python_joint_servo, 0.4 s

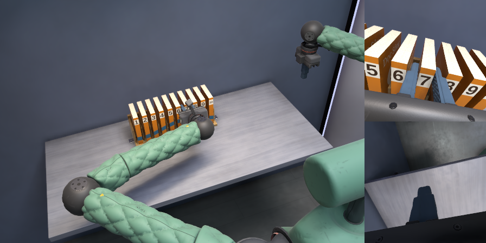R joints 105 56 -89 97 99 -102 -48, 788 -375 181, 0 0 -100, -100 1 0, 0. L joints 94 49 -97 122 11 -73 -89, 847 157 139, 98 0 -21, 0 -100 0, 24. Torso joints 453. Base. Camera -266 480 1067, 73 -20 -66, -32 -94 -8
right.servo_j([1.826, 0.985, -1.552, 1.696, 1.736, -1.773, -0.831])
right.gripper.move(0.000)
left.servo_j([1.646, 0.848, -1.688, 2.128, 0.198, -1.266, -1.549])
left.gripper.move(0.024)
torso.move(0.453)
base.move(0.000, 0.000, 0.000)

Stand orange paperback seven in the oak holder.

right.servo_j([1.826, 0.985, -1.552, 1.696, 1.737, -1.773, -0.831])
right.gripper.move(0.040)
left.servo_j([1.646, 0.856, -1.686, 2.150, 0.192, -1.281, -1.546])
left.gripper.move(0.035)
